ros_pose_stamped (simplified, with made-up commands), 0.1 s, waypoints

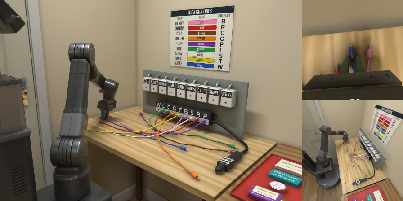R 499 390 20, 0 37 -93, 100 0 0, 19. Base. Camera -368 -861 501, 70 68 -24, 70 -72 1
pose: {position: {x: 0.4987, y: 0.3898, z: 0.0195}, orientation: {x: -0.693, y: -0.695, z: -0.133, w: 0.136}}
gripper: {position: 0.0187}
base: {forward: 0.0000, left: 0.0000, turn_left: 0.000}

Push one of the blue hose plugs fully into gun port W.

pose: {position: {x: 0.4983, y: 0.3890, z: 0.0161}, orientation: {x: -0.697, y: -0.692, z: -0.135, w: 0.135}}
base: {forward: -0.0003, left: 0.0000, turn_left: 0.000}
